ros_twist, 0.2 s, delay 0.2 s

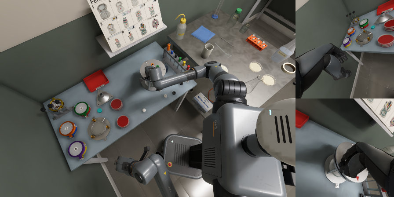R 463 -441 186, 1 0 -100, 40 -92 1, 18, tips 16 26 123, 25 61 125, 6 60 124, -14 43 56. L 476 133 245, 1 1 -100, -100 -3 -1, 37, tips 17 -20 124, 26 -73 125, 6 -73 125, -13 -40 66. Base. Camera 355 91 1043, 9 -39 -92, -98 -18 -2

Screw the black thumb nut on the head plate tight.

right_twist: {linear: {x: -0.001, y: -0.001, z: -0.005}, angular: {x: 0.00, y: -0.01, z: -0.70}}
right_gripper: {position: 0.003}
right_thumb: {thumb_x: 0.000, thumb_y: 0.000, thumb_z: 0.000}
right_index: {index_x: 0.000, index_y: 0.000, index_z: 0.000}
right_middle: {middle_x: 0.000, middle_y: 0.000, middle_z: 0.000}
right_ring: {ring_x: 0.000, ring_y: 0.000, ring_z: 0.000}
left_twist: {linear: {x: 0.000, y: 0.000, z: 0.000}, angular: {x: 0.00, y: 0.00, z: 0.00}}
left_gripper: {position: 0.037}
left_thumb: {thumb_x: 0.000, thumb_y: 0.000, thumb_z: 0.000}
left_index: {index_x: 0.000, index_y: 0.000, index_z: 0.000}
left_middle: {middle_x: 0.000, middle_y: 0.000, middle_z: 0.000}
left_ring: {ring_x: 0.000, ring_y: 0.000, ring_z: 0.000}
cmd_vel: {linear: {x: 0.000, y: 0.000}, angular: {z: 0.00}}
